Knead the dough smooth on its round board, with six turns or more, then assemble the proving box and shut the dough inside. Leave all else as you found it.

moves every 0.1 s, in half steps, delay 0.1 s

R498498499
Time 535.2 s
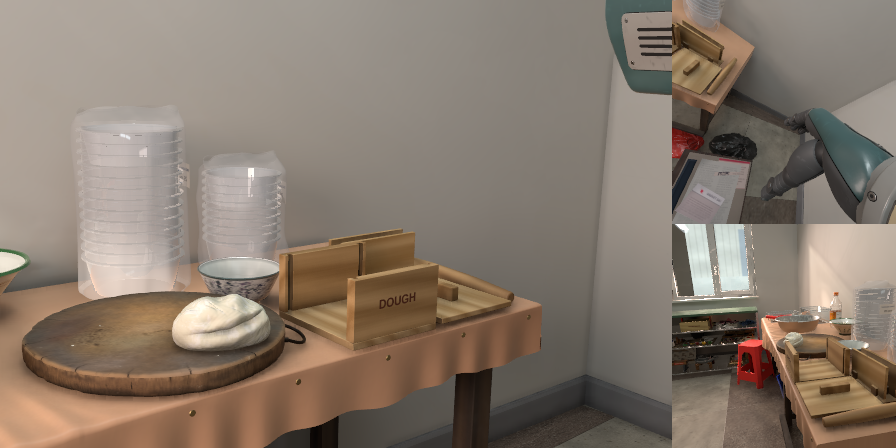C513 R665525589499600500455500589096t515488623i521606624m504606625r487607622l472604602e712519508

R498500499
R496504499
R492510500499502502500
R488518501495504505500e490516502
R484524504493506506500e485522508
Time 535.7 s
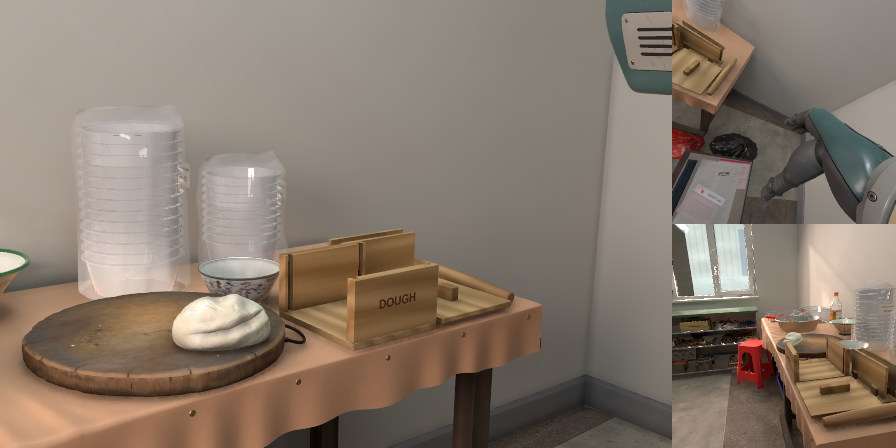C513 R663527589498600499456500590096t515488623i521606624m504606625r487607622l472604602e711520508

R477530506491506506500e482524512
R468536505491506506500e480528511
R462542505490508509500e476532512
R454546505488508509500e471534517
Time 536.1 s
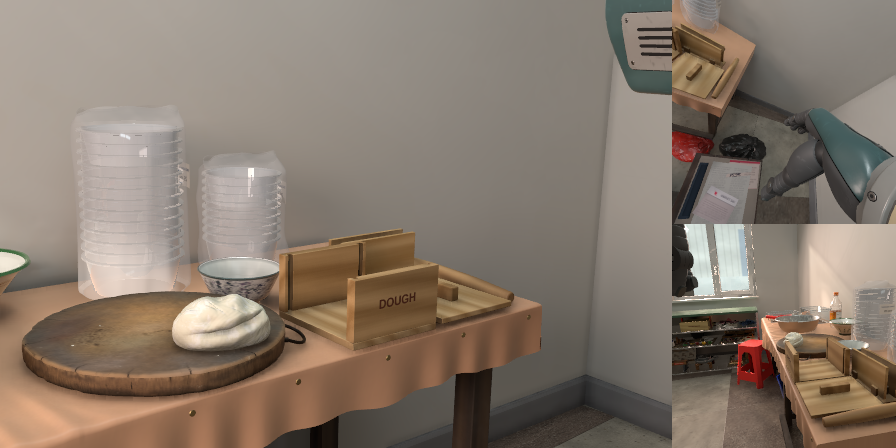C513 R659533590493600493459504591096t515488623i521606624m504606625r487607622l472604602e708524510

R444548507488508509500e468536520
R434550507488506509500e462536523
R423550506486504510500e457538529
R413550504486504510500e454536531
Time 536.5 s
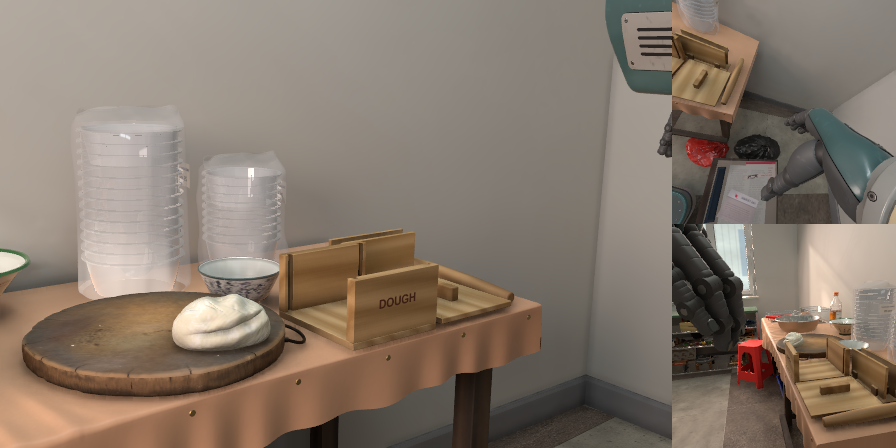C513 R646544592486598484464510593096t515488623i521606624m504606625r487607622l472604602e701531515

R404546502487504507500e449534535
R395542500489502505500e446532540
R387536498491500504500
R382530495492498502500
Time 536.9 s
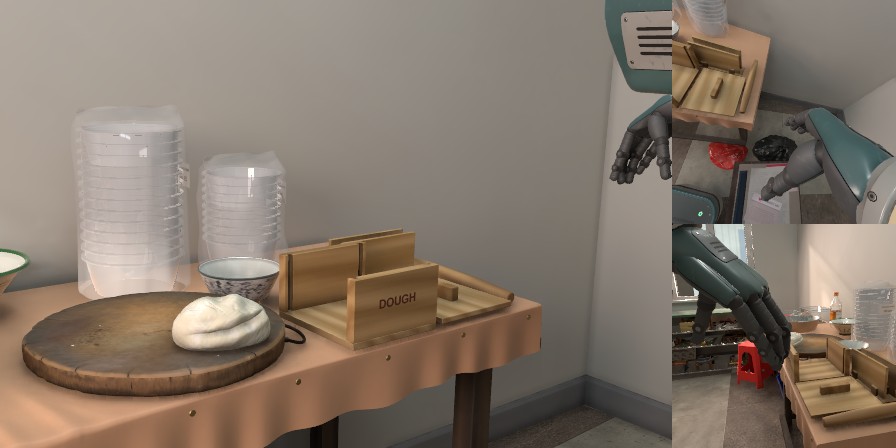C513 R625554592481595474465518592096t515488623i521606624m504606625r487607622l472604602e690539523

R378524490494496501500e437518548
R377516486498496499500e440510549
R378510482501494498500e438504550
R382506479503494495500e435500548
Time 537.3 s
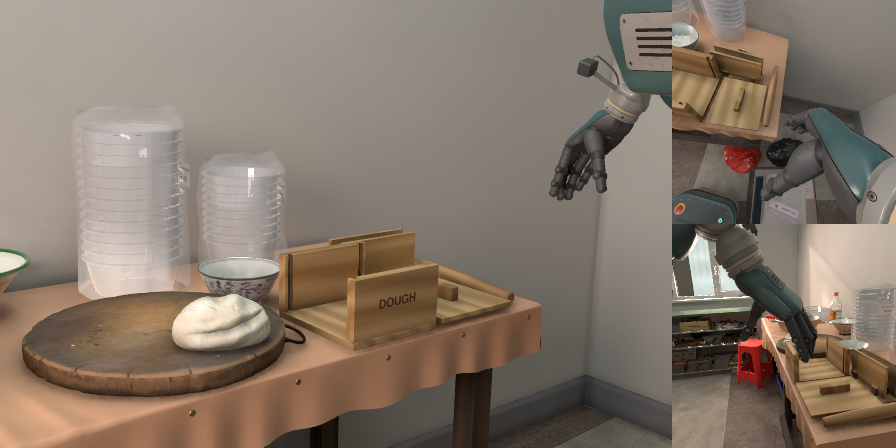C513 R595559590482593469462523590096t515488623i521606624m504606625r487607622l472604602e672543537

R387502475505494495500e435496548
R393498474509492494500e439490547
R401494474513492493500e441484547
R412492476515494492500e445480544
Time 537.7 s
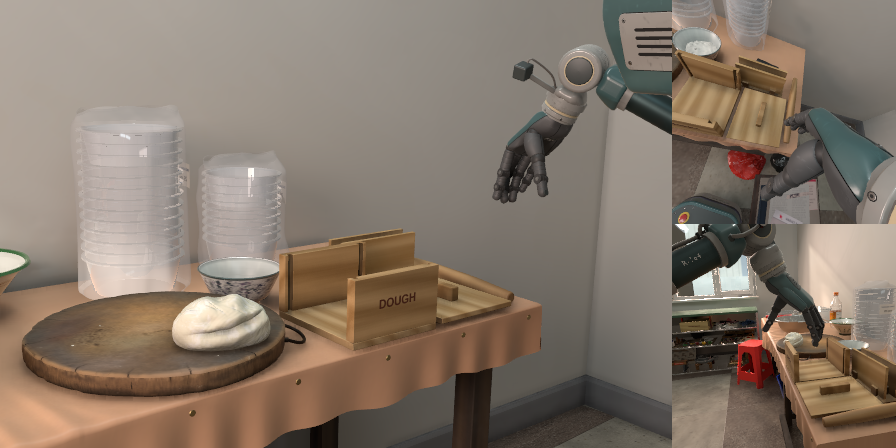C513 R574560585487595471458521588096t515488623i521606624m504606625r487607622l472604602e661542545

R420492476515494492500e448478539
R428492476515494494500e451478536
R437490478515494494500e456476533
R448490481515494494500e459476528
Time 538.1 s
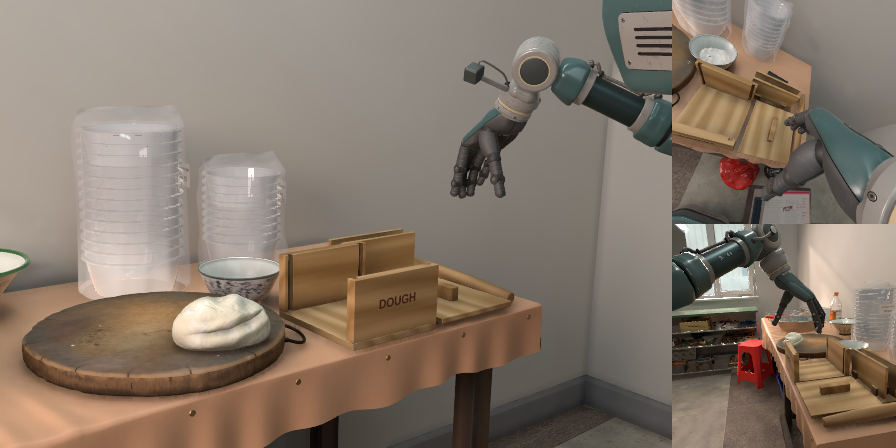C513 R557558581494598482455513588096t515488623i521606624m504606625r487607622l472604602e649537554

R455492484516496496500e467476524
R461494485516496496500e472480521
R471494488514496497500e475482516
R477494491510498498500e482486512
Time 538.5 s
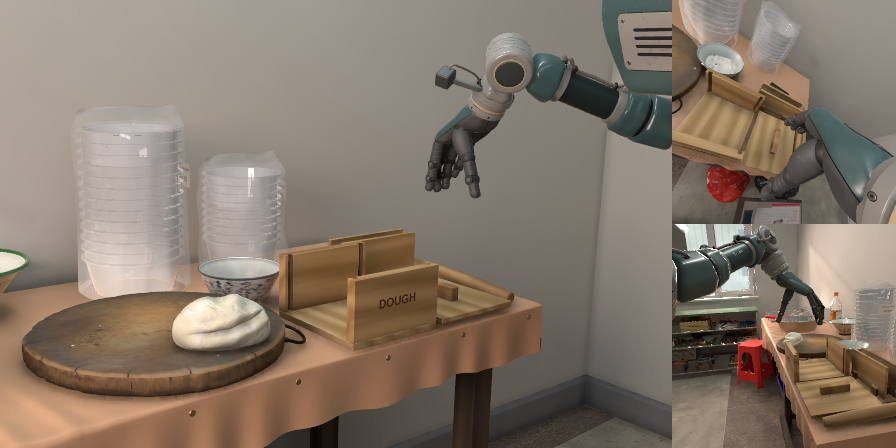C513 R547557578498600494452505588096t515488623i521606624m504606625r487607622l472604602e640532560

R484496494506498499500e488488509
R491498496504498499500e493492506
hold
R499498496
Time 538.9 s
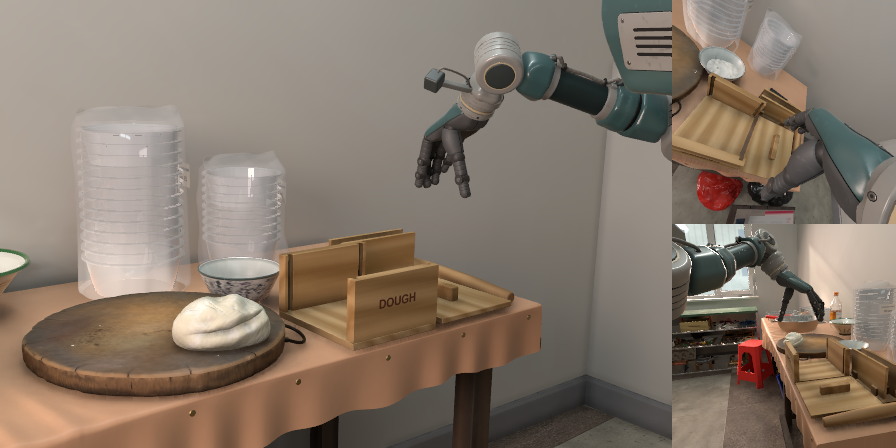C513 R543556577500600499451501587096t515488623i521606624m504606625r487607622l472604602e637530562

hold
hold
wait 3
R499500494
hold
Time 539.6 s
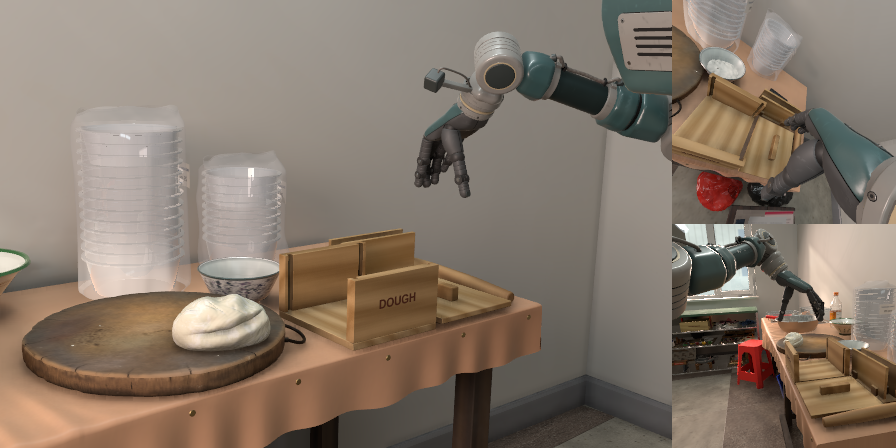C513 R543556577500600499451500587096t515488623i521606624m504606625r487607622l472604602e637530562

hold
hold
B500502502
B503510511
B506523526
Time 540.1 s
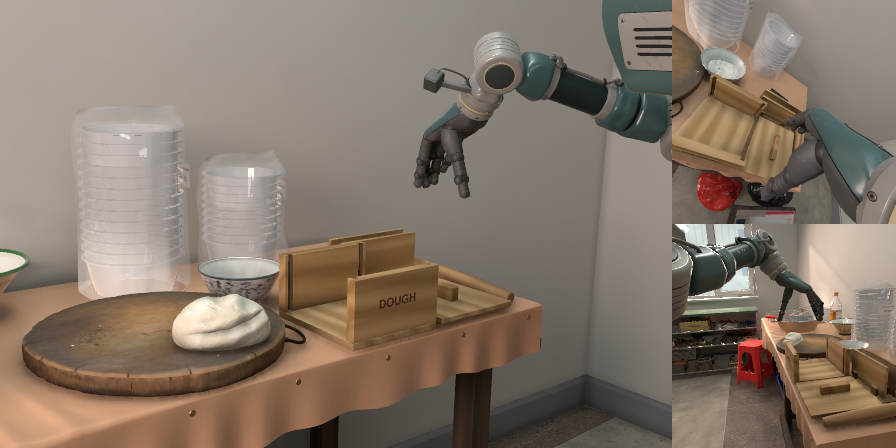C513 R543556576499600499450500587096t515488623i521606624m504606625r487607622l472604602e637530562

B510537541
B512548553
B514555561
B514558564
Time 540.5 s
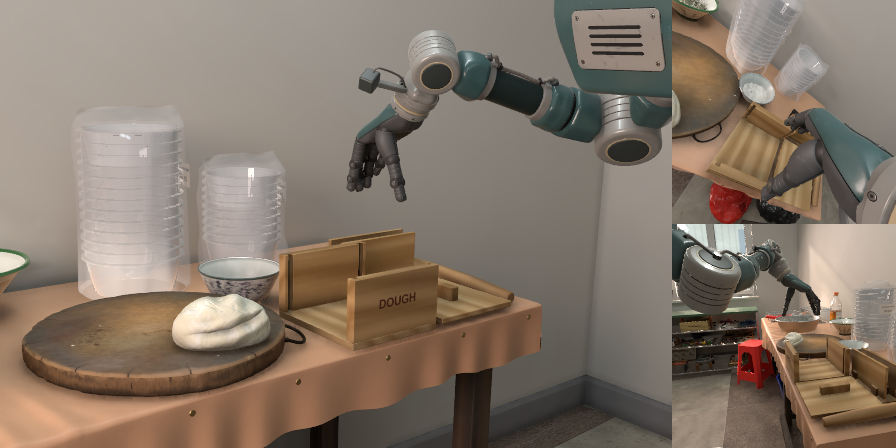C513 R505556559500600499437501578096t515488623i521606624m504606625r487607622l472604602e599530560

B513556562
B511550555
B509540545
B506528532
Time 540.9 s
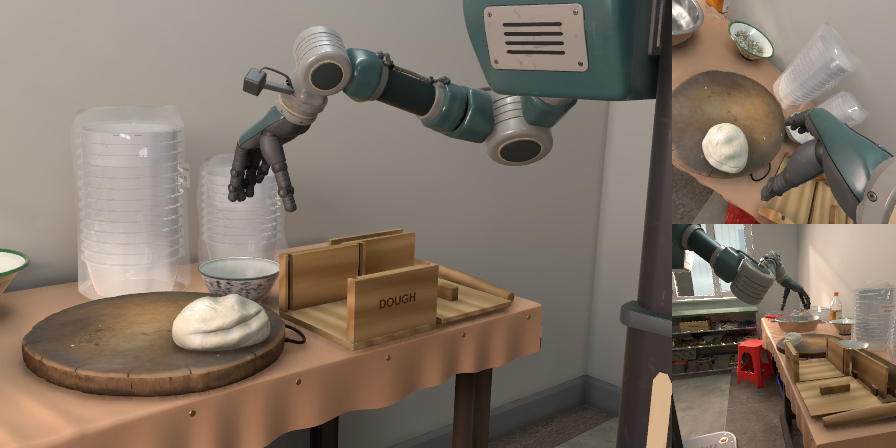C513 R468556534500600499425501566096t515488623i521606624m504606625r487607622l472604602e562530551

R505498503 B503514516
hold
hold
hold
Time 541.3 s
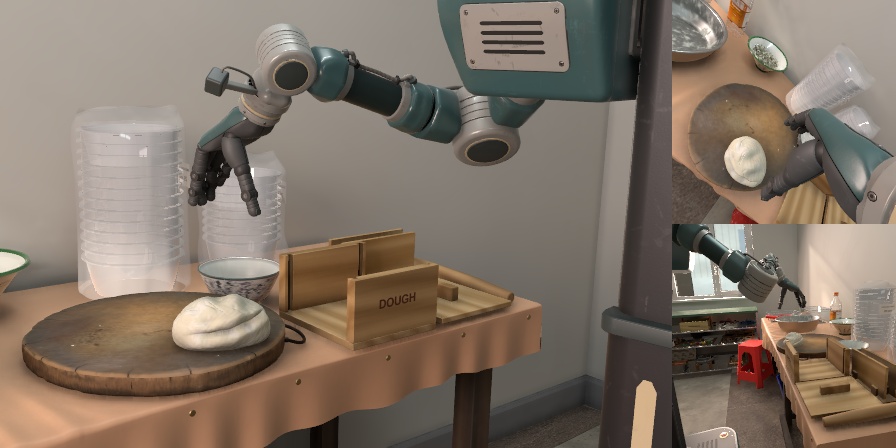C513 R463556529500600499423500564096t515488623i521606624m504606625r487607622l472604602e556530549

hold
hold
hold
hold
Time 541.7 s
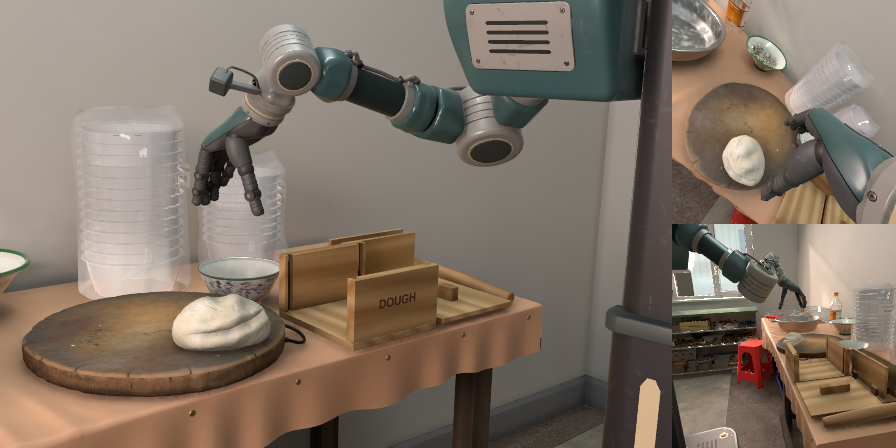C513 R463556530500600499423501564096t515488623i521606624m504606625r487607622l472604602e556530549

hold
hold
R499504496
R499518496e500518500
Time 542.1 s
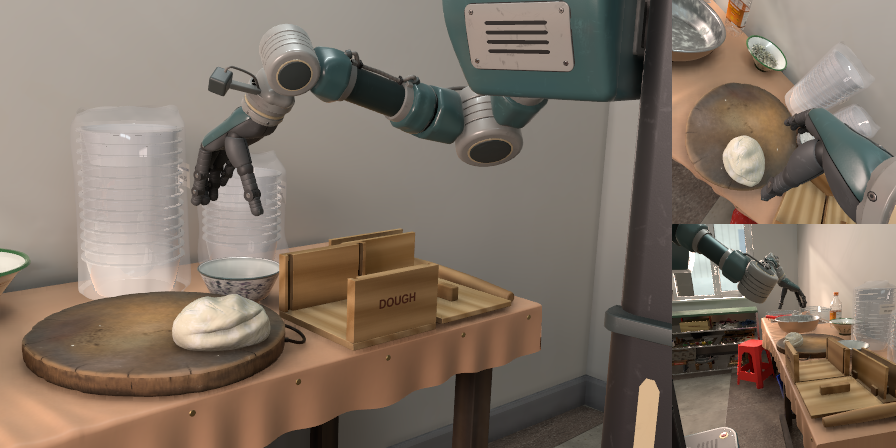C513 R463556530500600499423500564096t515488623i521606624m504606625r487607622l472604602e556530549

R500536498e500536500
R501546498e502546500
R501548498e502544500
R499546496e502542500
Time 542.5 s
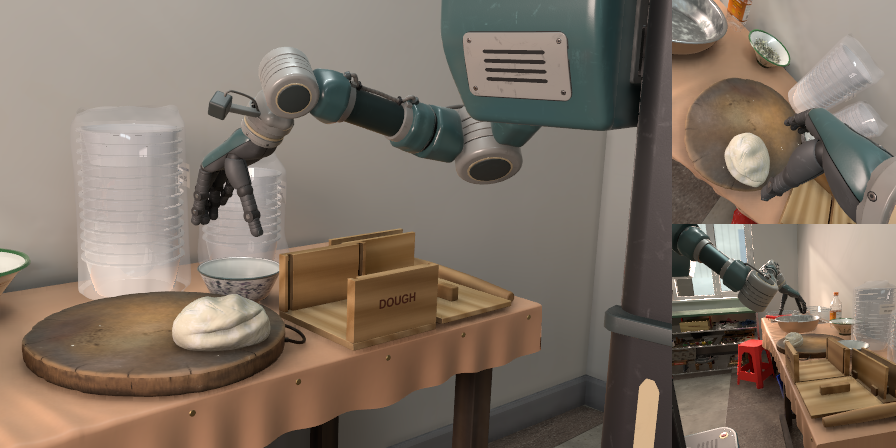C513 R463564530500600499423501564096t515488623i521606624m504606625r487607622l472604602e556536549

R500536498e498538500
R500518498e497528503
hold
hold
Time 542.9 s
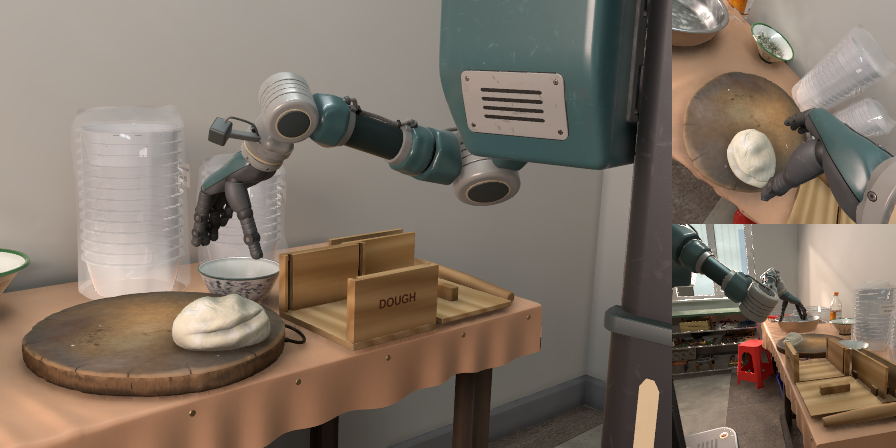C513 R463571530500600499423500564096t515488623i521606624m504606625r487607622l472604602e556545549

hold
hold
hold
Rt500499499i500502499
Rt500492497i500509496m500505498r500502499
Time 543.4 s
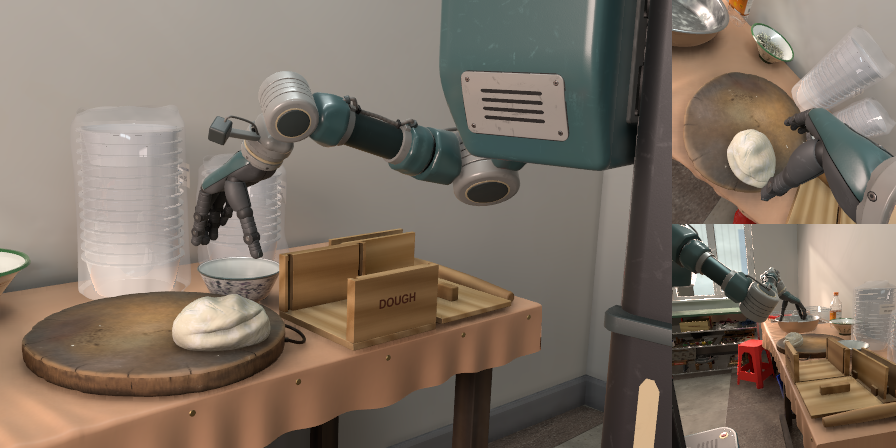C513 R463571530500600499423500564096t515488623i521606624m504606625r487607622l472604602e556544549

Rt498485492i500517490m500513493r500510495l499505497
Rt499480487i500522484m500520486r500516490l499511492
Rt501483486i500518486m500515488r500517488l498518484
Rt501490491i500511490m500510491l499514487
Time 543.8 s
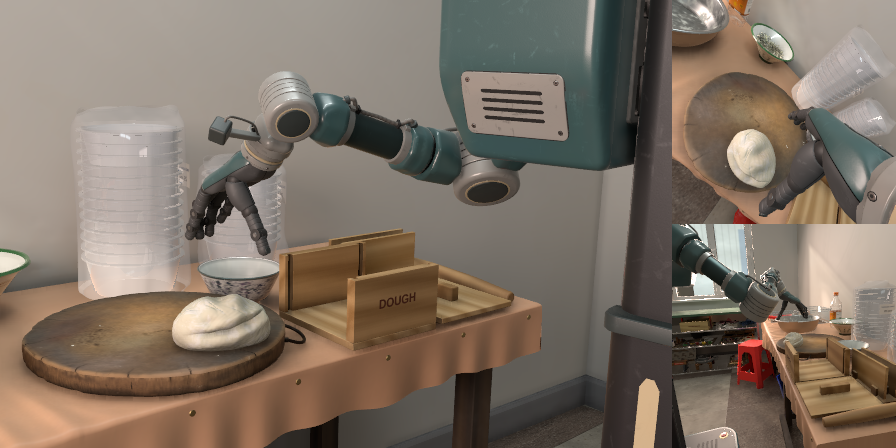C513 R463571530500600499423500564096t514472614i521623615m504622616r487618615l471612597e556544549

Ri500505495m500506495r500507493
Rt500499498r500506495l499504495
Rt500499499m500503498l499503496
R501502496504494499500r500503498
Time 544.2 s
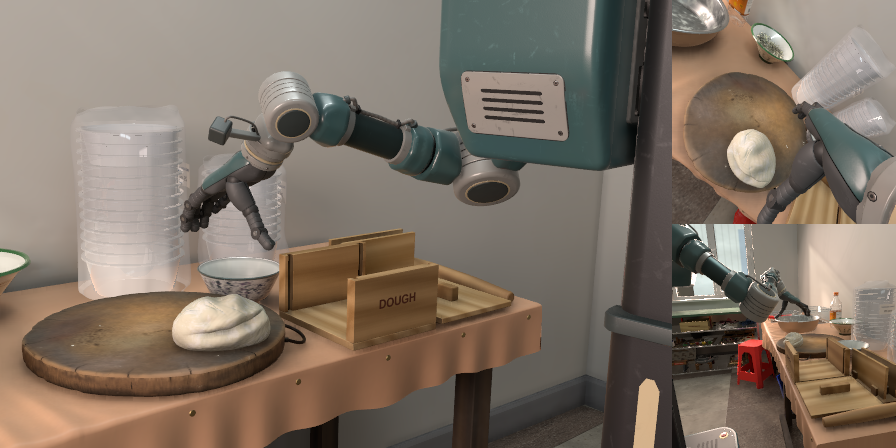C513 R463571530500600499423500564096t515464607i521630607m504630609r487630605l470623586e556544549

R499506496508486498500
R499512494512478499500
R499516494516472498500
R499518494518468498500
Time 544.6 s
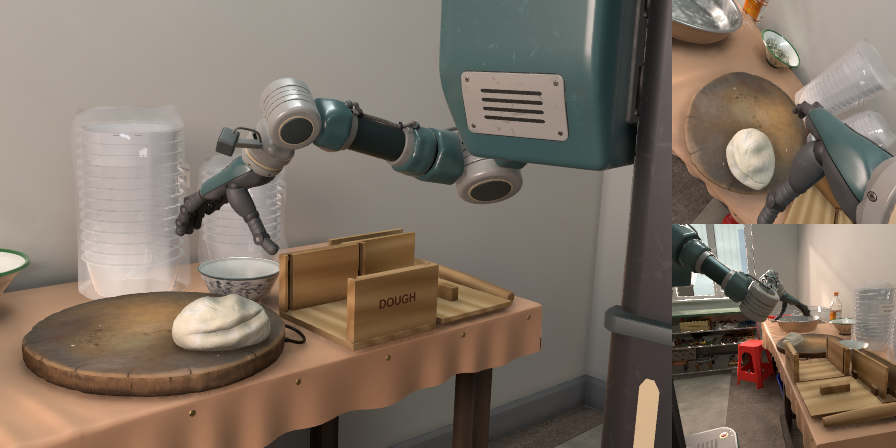C513 R463573529500600508414496551096t515464606i521630607m504630608r487631605l470623585e557544550

R497518495518468498500
R498518492518468498500
R498518492520468497500
R499518494518468498500
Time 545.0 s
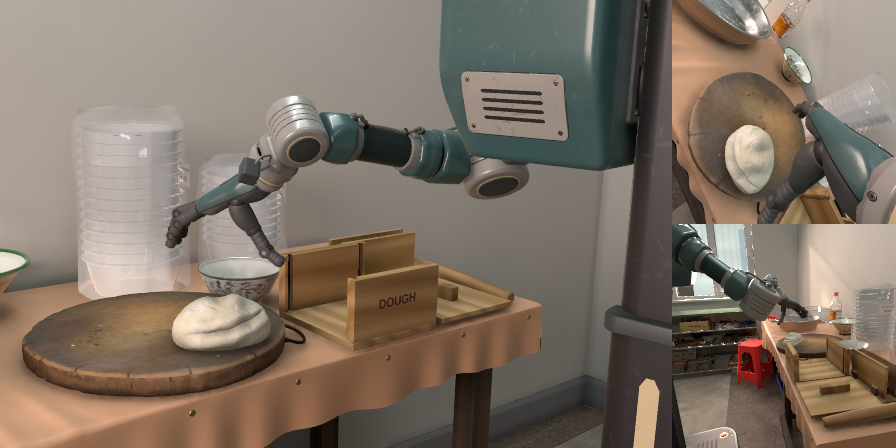C513 R462577529498598522404492528096t515464606i521630607m504630608r487631605l470623585e560542552

R499518494518466498500
R499518494518466498500e510486514
R499518494518468498500e508484515
R499518494518468498500
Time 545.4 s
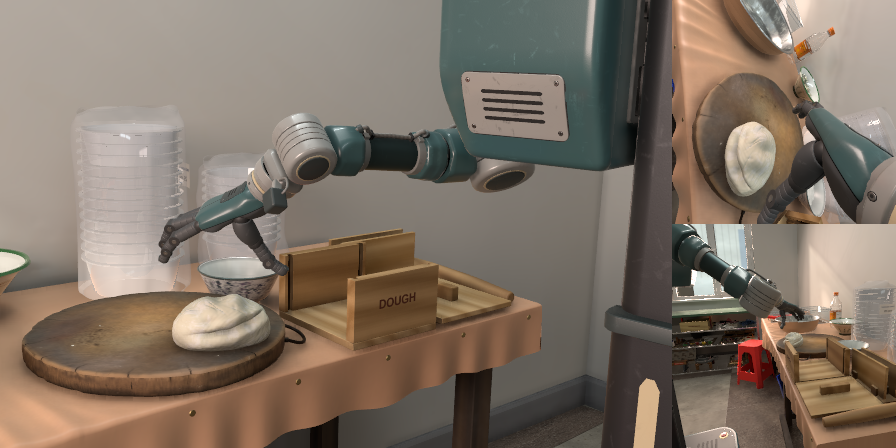C513 R461581529493594534400492502096t515464606i521630607m504631608r487631605l470623585e561540555

R499520494518468498500
R499520494518468498500
R501518494518468498500
R501520494518468498500
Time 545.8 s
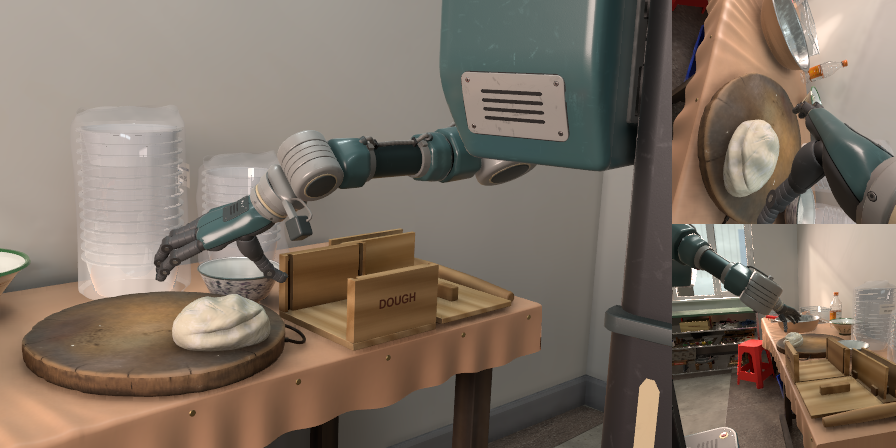C513 R461585528485588545403495477096t515464606i521630607m504631608r487631605l470623585e563538556

R501526496518466498500
R499542496516472498500
R499562496510480500500t500501500i500498501m500499500r500499501l500500501e503510493
R501568496506490499500t500506505i500492506m500493505r500493506l502494507e501518487
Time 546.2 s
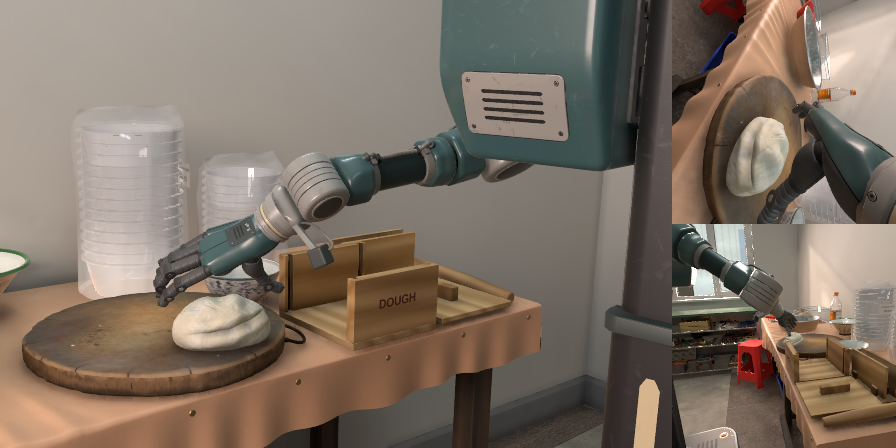C513 R460592528476583550409499458096t515464606i521630607m504631608r487631605l470624585e564537557

R501558498502496500500t500512509i500487510m500488510r500488510l502489511e503522485
R501538498t500511509i500488510m500489510r500487510e502516489
R501518498t501510508i500488509m500489509r500487509l501489509
Rt503503504i500487508m500487508r500487508l500489508
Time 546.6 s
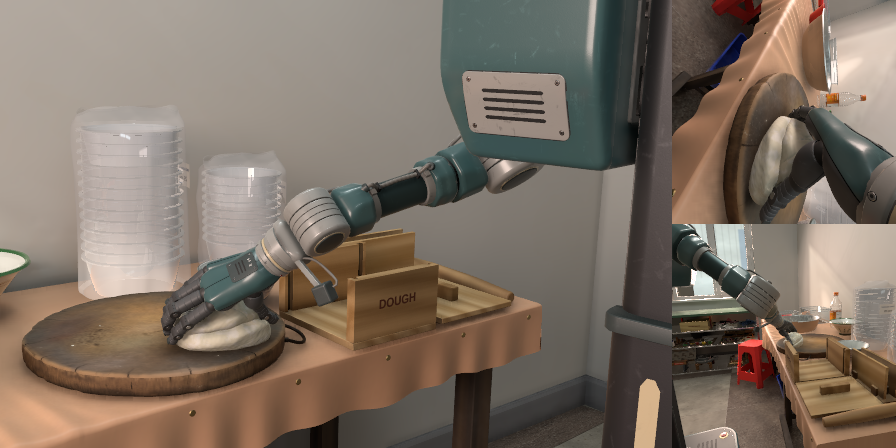C513 R461603528475582551411500455096t512470612i521618617m504620618r487619615l472612597e564540555

Rt504495495i500485507m500486506r500487506l500488507
Ri500483505m500485504r500487503l500489506
Ri500494502m500486502r500487501
Ri500501500m501489502r500488500l500498501
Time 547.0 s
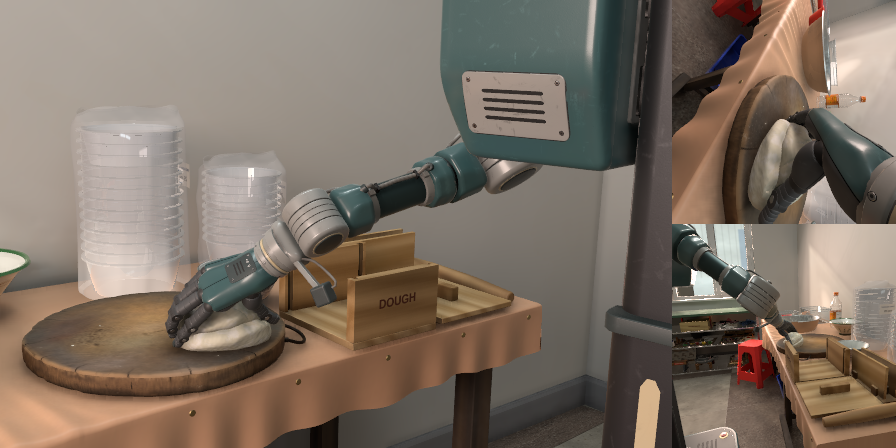C513 R460603527474582550411500455096t513464607i521604624m503606624r487602621l472597606e563541554

Rt502501500i500504498m501490501r500487500l500497501
Rt502507505i500497501m501495501r500501501l500504498
Rt501519512i500485504m501491501r501502501
R505504503498504500500t502531517i500479504m501487501l500504498
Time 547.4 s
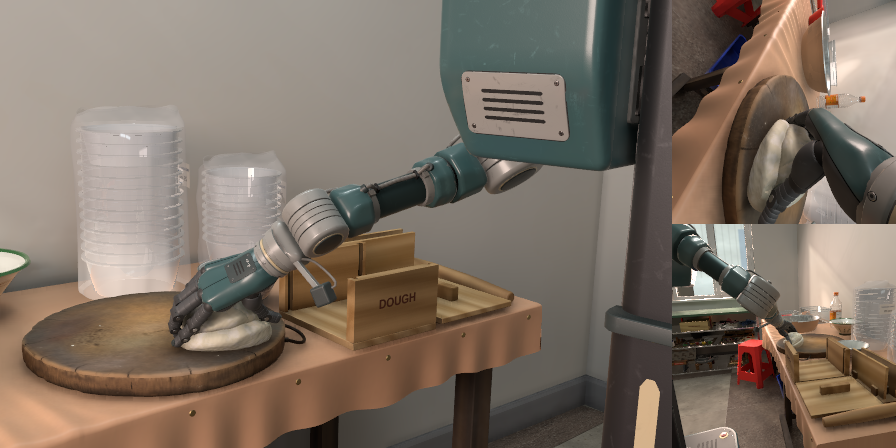C513 R460602527474582550411500455096t513466608i520604625m504602625r487601621l472599605e564541554

R505504505494510501500t502532516i500480504m500486501r501494501
R503504505490516502500t503532512i500483503m500487500l500498501
R501504504486520503500t504538507i500477498m500480498l500494503
R501502504482522504500t504539504r500496500l500489504
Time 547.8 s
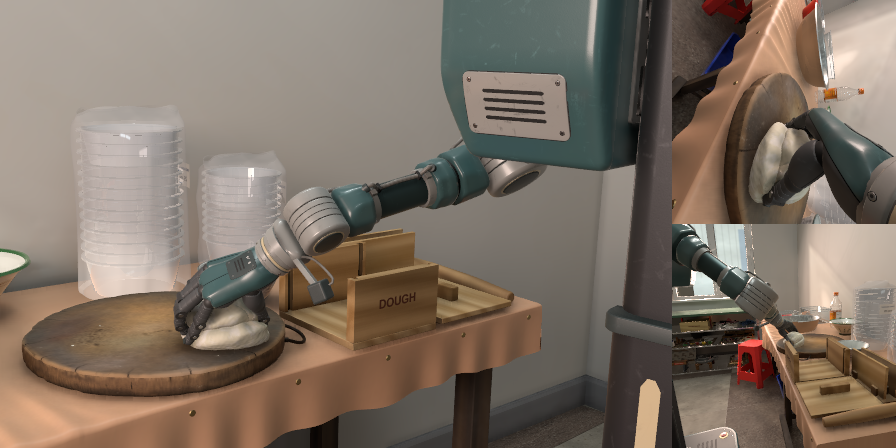C513 R460602527477585547407496463091t510485621i521590628m504592626r488597622l472598606e565542553

R501500504483524506500t505538503i499481497r500496500
R500498500483524508500t506538502i499484497m500486498r500496500l501491502
R500498498481524509500t507544502i499478495m500479497r500495500l500491501
R496498499481524509500t507543501i500476495m500477497l500486501
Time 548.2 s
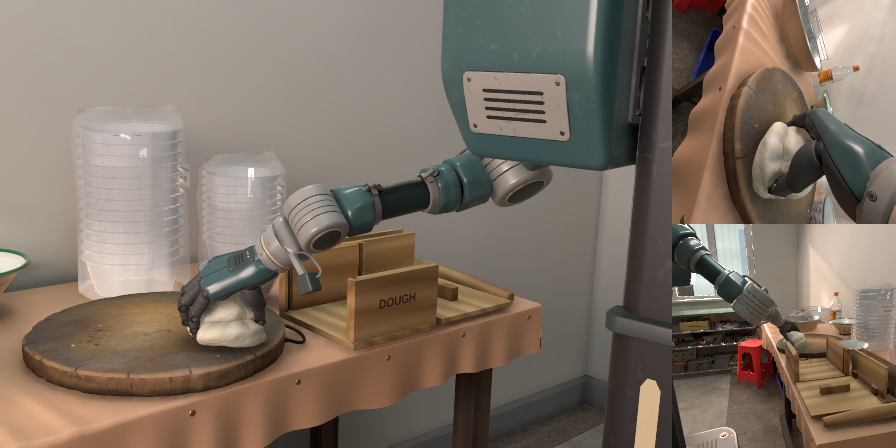C513 R461602528482590541403490478071t508497623i520581626m504584625r488594622l472588609e566545552

R492496500481524509500t508543499i500478495m500478496r500495500l500486500
R484494504480524509500m500483496r500495500l501497500
R478492509478528509500t509540496i500484496m500485496r500495500l501497500
R472490513478530509500i500485496m500486496r500495500l501496500
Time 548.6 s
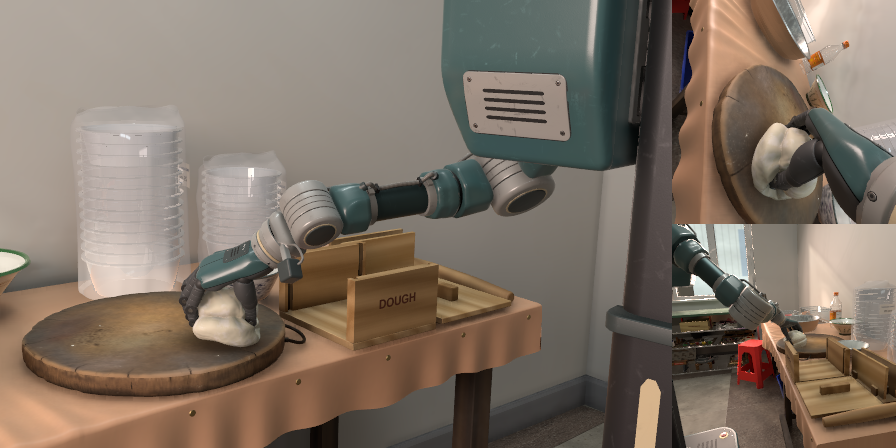C513 R459600529485594531401485497054t508504625i521571625m504574625r488588622l472581609e567548549

R468488514476530510500t507538495i500485496m500486496r500495499l501497500e485510487
R468486514476532512500t506537494i499484496m500485496r500495499l501496500e485510487
R468484514478532511500t505536493i499484495r500495499
R472484513478530509500t504535492i500483495m500485496r500494500
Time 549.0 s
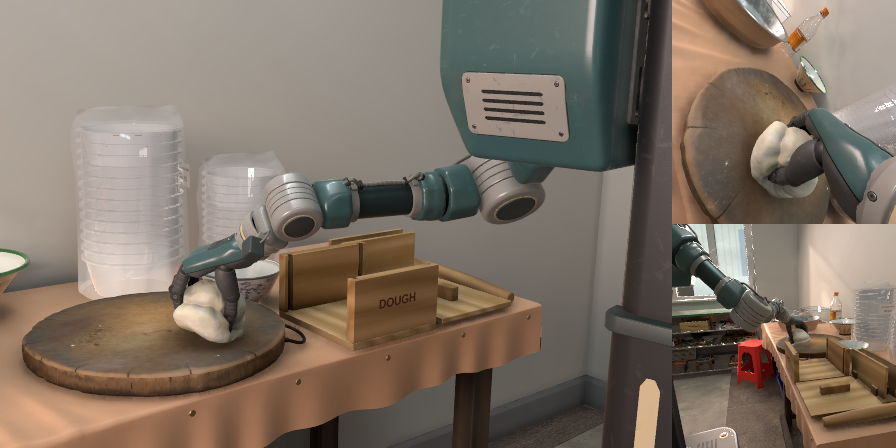C513 R452598532485598516405482526042t515512626i520569624m504570625r488584621l472579609e562551545

R472484513478530509500t503532492i500483495m500484496l501497500
R474488512478530509500t501528493i500481496m501481496
R476490512478530509500t500518496i500486498m501484497
R478496511478530509500t499517497i500489499m501487498r499498500
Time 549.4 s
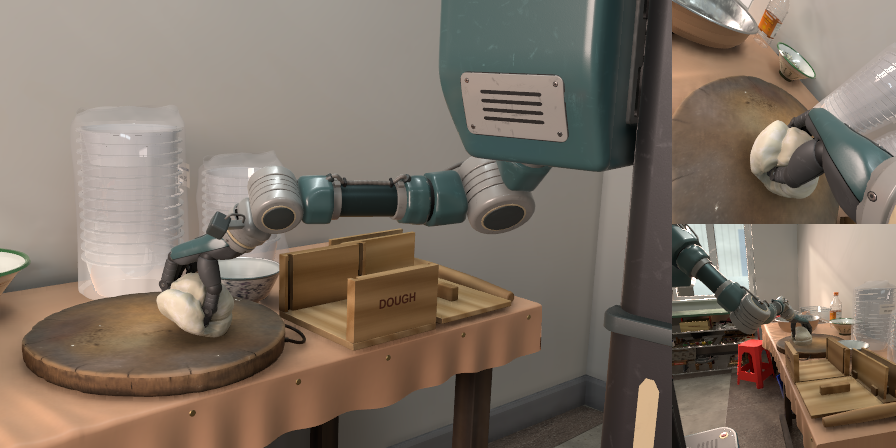C513 R447597535482598504413483546036t517514625i520565624m504565626r488580622l472578609e559553542

R478500511479530507500t499513499i501499500m500498499l500500501
R480502511479528507500t499509500i500508500m500508499r499498500l500501500
R480502509477528507500t499507500i500512500m500512498r500498500l500502500
R483506508477530507500t499510499m500509498r500496500l501500500
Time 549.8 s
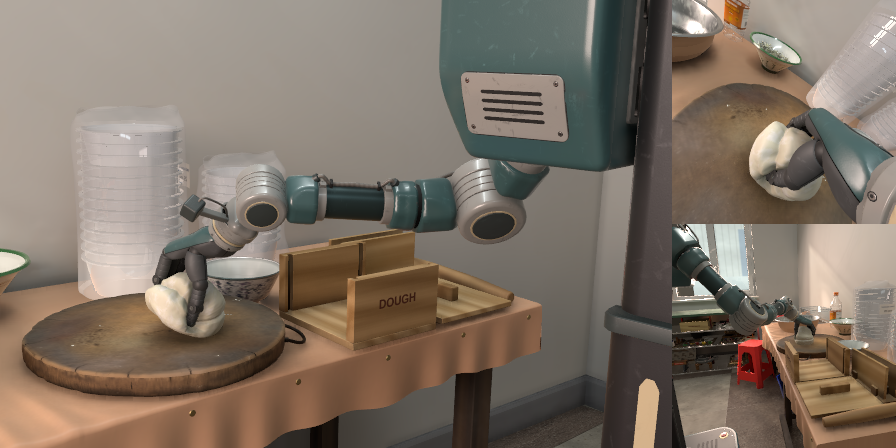C513 R441597537476596490428490569050t516509625i521573626m504572626r487580622l472579609e555556536

R489514507479530507500t499512500i501505500m500506499
R497520503481526507500t499510499i501495499m500497499r500494500l501494500e496510482
R502522500483522506500t501524497i500486498m500491499r500497499l500490500
R504520499487516505500t501521497i500488498m500493499r500499500l499493500
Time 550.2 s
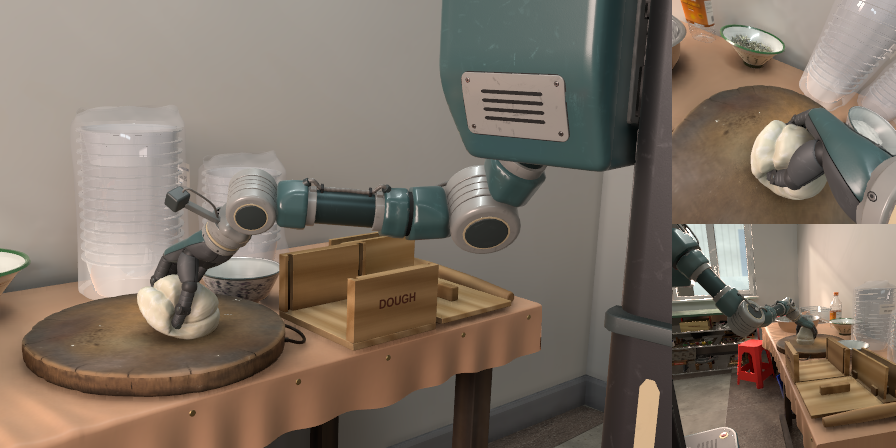C513 R439598538469593482442497582051t515510625i521576625m504576625r487579622l473579609e553558532

Rt500504501i500507502m500510502r500511501l498507500
R505512497t500481499i500528500m500527501r500523500l499521496
R505510497498502499500t500473497i500534497m500533499r500525499l498526492
R503508497t500473495i500530494m500526498r500522497l500520492
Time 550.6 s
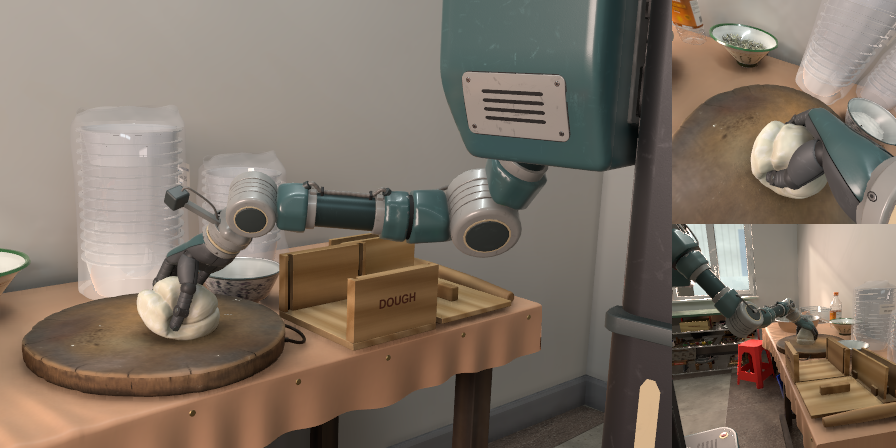C513 R439599538467592480447499585072t516504625i521590627m504590626r487595622l473591607e553559531

R501500498t499480495i500515496m500514498r500511498l500513493
R501486498502496500500t499488496i500504499m500505499r500504499l500505498
R501464498507490496500t499493497i500498501
R499446496515484492500t499499500
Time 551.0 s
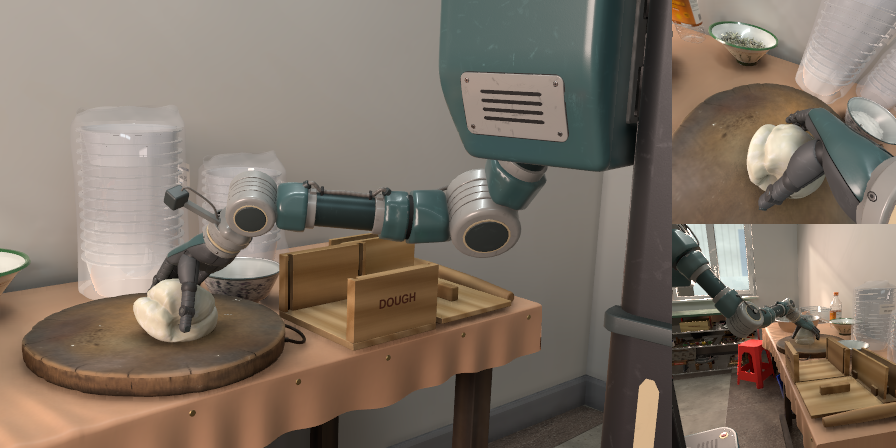C513 R439598538468593480446499584096t515478619i521611622m504609624r487610620l472608599e553559531

R497440495520480487500t500506502
R497444495521478485500t500508503
R495452495522476487500
R497462495520478487500e483470525
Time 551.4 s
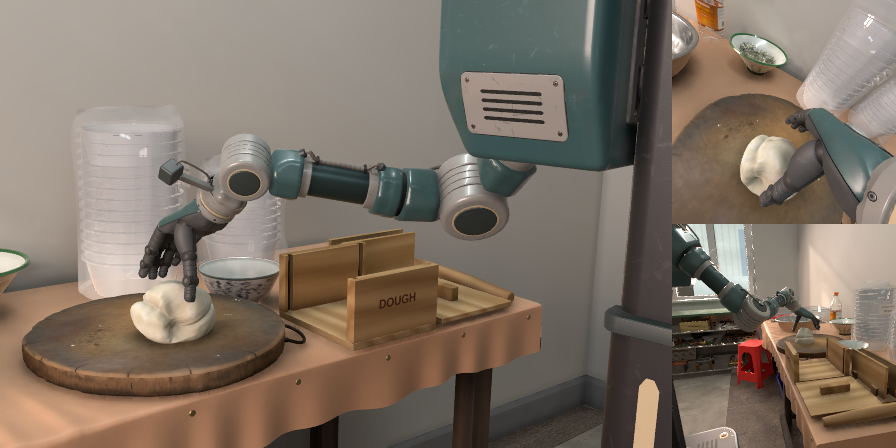C513 R439586538479597490433493574096t515483621i521609623m504609624r487610620l472608600e550554536

R499470496516482490500
R499480496511488493500
R499492496505494497500
hold
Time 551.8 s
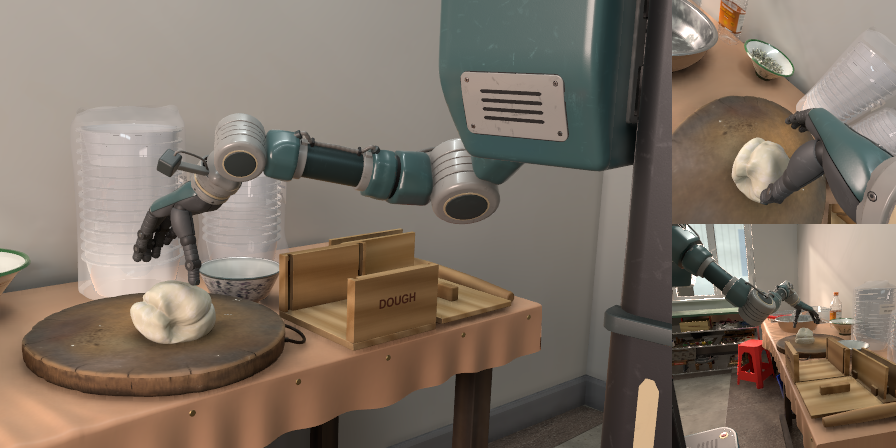C513 R439581538486599499425490565096t515484621i521609623m504609624r487610620l472608600e547549540

R500500498
hold
Rt504503501i500501499
Rt531522503i501508496m500507499r500502499
Rt556553492i503520488m500517496r499511495l498503498
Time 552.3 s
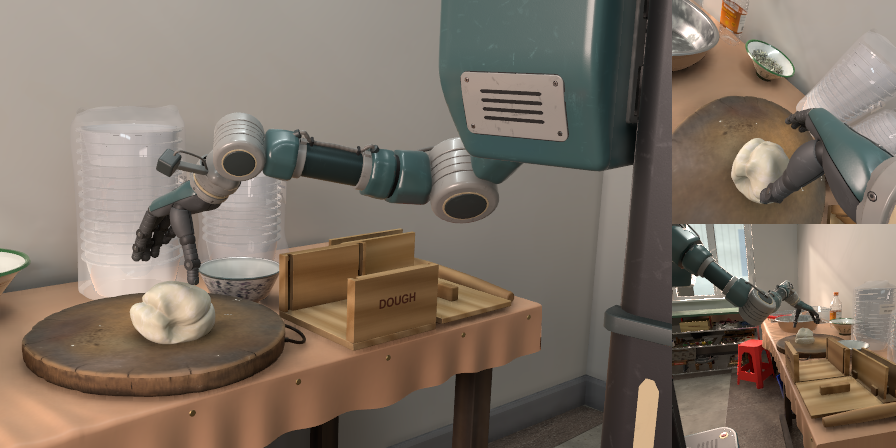C513 R439581538486599499424490565096t517486622i521609622m504609624r487610620l472608600e547549540

Rt556581472i505529480m500530489r497519491l495506495
Rt522593455i505526478m501535481r496523487l490512489
Rt488574458i503516485m501521487r496524483l491511489
Rm500511491
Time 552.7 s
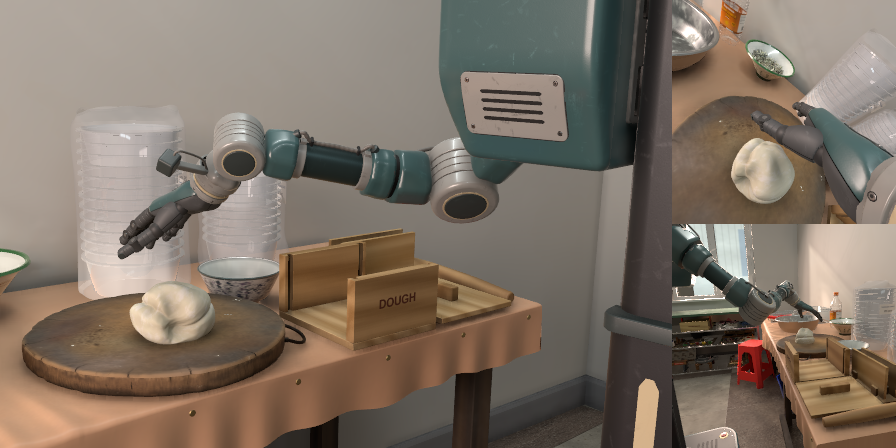C513 R439581538486599499424490565042t575588582i527641599m504648608r483636606l464616593e547549540

Rt482515493m500506494r499509491
Rt492505499m500505496l498503496
R501506496502498501500m500503497l499501498
R501522494508494506500l499504495
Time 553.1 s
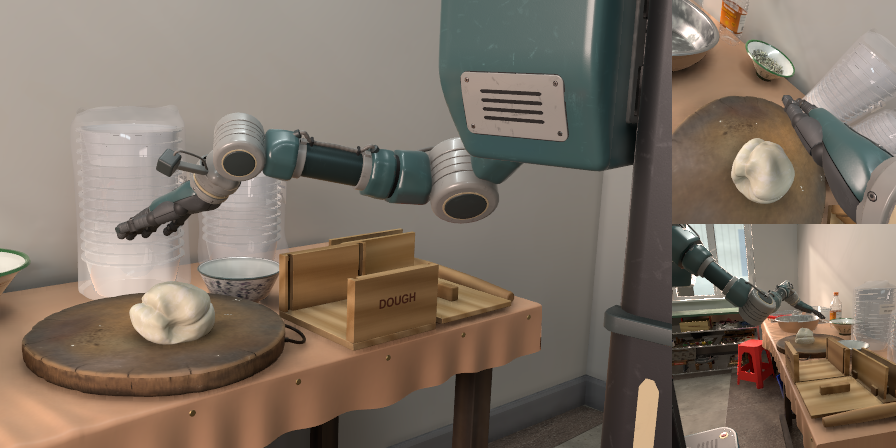C513 R439581538486599499424490565031t557603575i527644597m504654602r482644598l461619590e547549540

R501540494513490511500t501499500
R501552494516486515500t501500500
R501558494516482517500t499500500
R501560494518482516500t499501500
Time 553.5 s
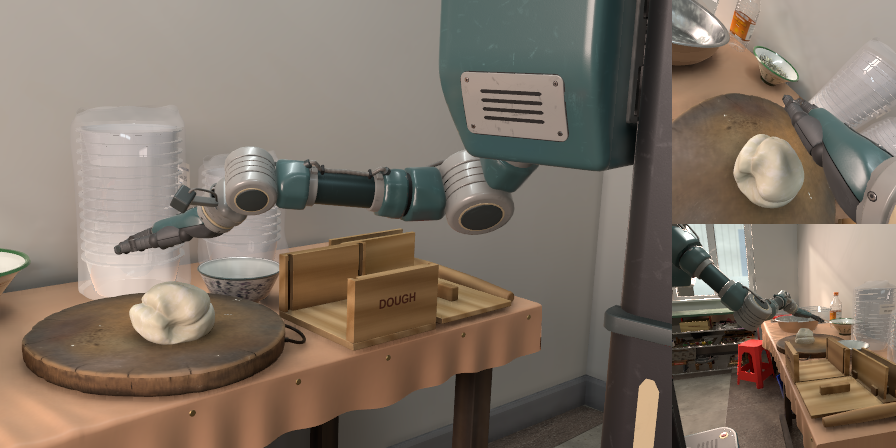C513 R439590537477597507421477556031t557603575i527644597m504653602r482645598l461621588e552553538

R501562494518482516500
R499560494519482518500
R499556494516482517500
R499550494513486513500
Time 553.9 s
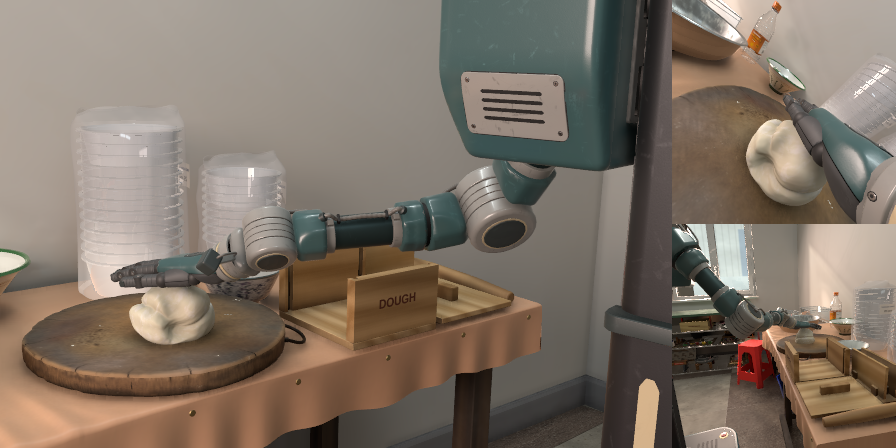C513 R438603537463592515418460541030t556604575i527644597m504653602r482645598l461621588e558558535

R499542496511490510500
R500536500
R499536504
R499540506
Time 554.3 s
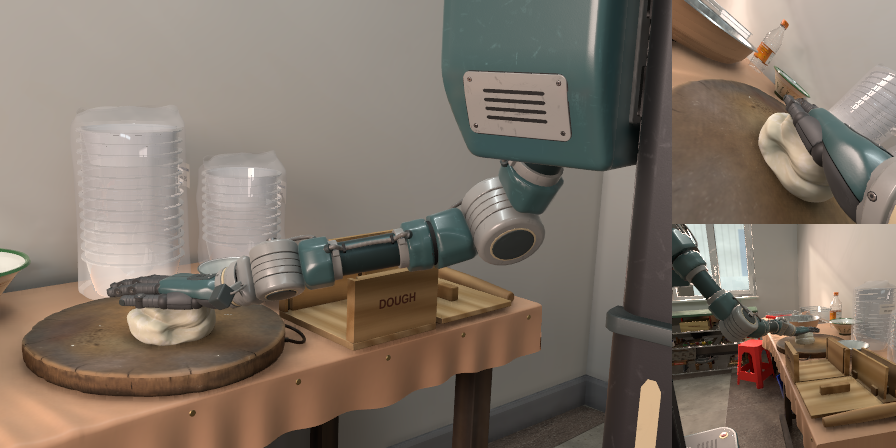C513 R436609536456588518418452533030t555604574i527644597m504653602r482645597l461621588e560561530

R501544506
R501546506l499503496
R501550506l499503495
R500550508l499503495
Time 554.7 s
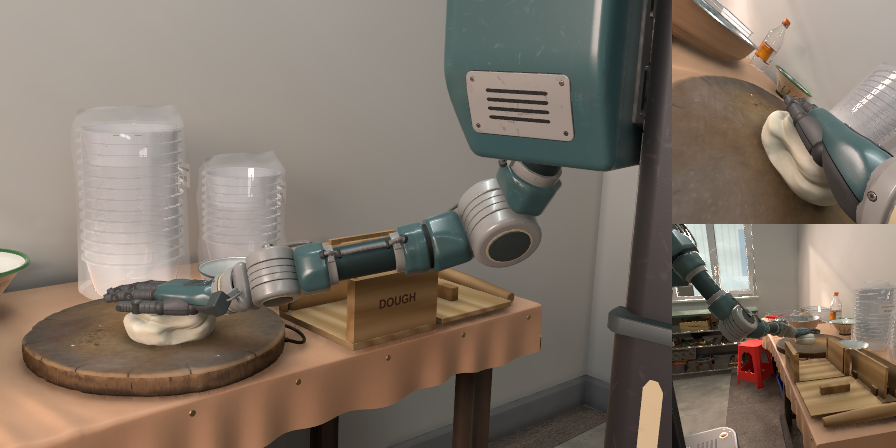C513 R435611536455588518418452532030t556604574i527644597m504653602r482645597l461621587e558562529

R500550510t500499501l500501497
R500548510i500500499l500501497
R500546510i500499499l500501496
R500546510l499502495
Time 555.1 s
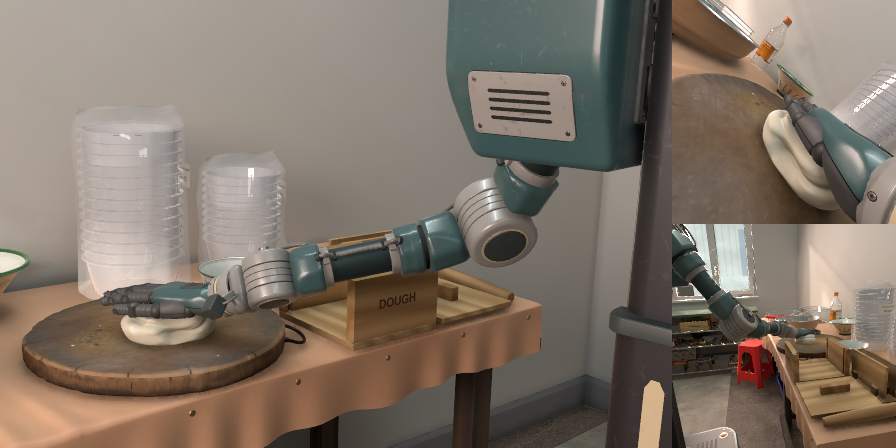C513 R434612537456588518418453532029t555604574i527643597m504654602r482645597l460622587e556562528

R500544510l499504492
R498544511t501499502l499503494
R498544511i500501501l499504494
R499544513l500502497
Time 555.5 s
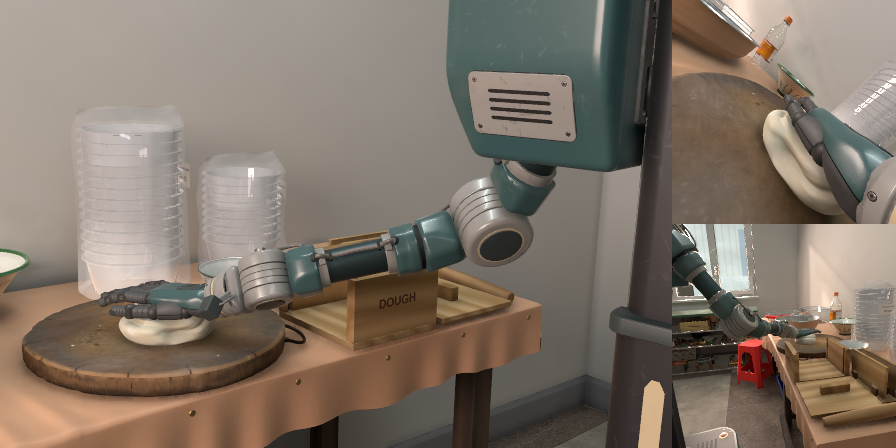C513 R432612537456588518418453532030t556604574i527643596m504654602r482645597l459626579e554561527

Ri500500501l500501500
R503542512l500499502
Rt498500501i500499501m500499501l500498503
Rl501498503
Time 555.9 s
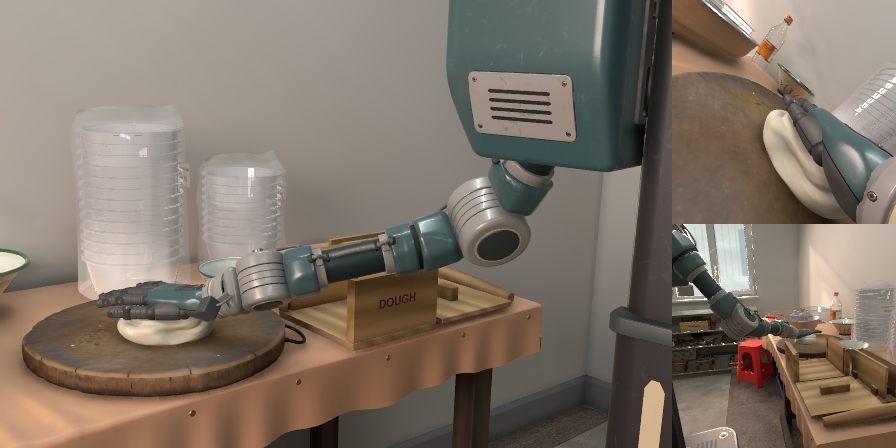C513 R432613537456588518418453532030t557603574i527643597m504654602r482645597l459627578e553561527

R504540509t498500501l501499503
Rl501499503
R499500502500502498500t498500502l501497504
R501492506499502496500l501496506
